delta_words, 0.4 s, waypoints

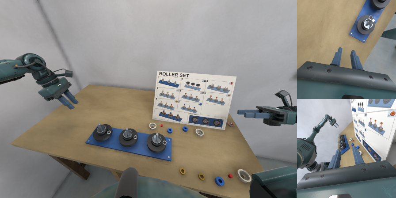R 418 315 301, -97 16 20, 25 49 83, 36. L -374 321 371, 28 96 2, 7 0 -100, 28. Base. Camera 492, 0 61 79, 100 0 0

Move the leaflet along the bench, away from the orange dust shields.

R right 3 down 6 tipaway 0 L right 0 B500500500
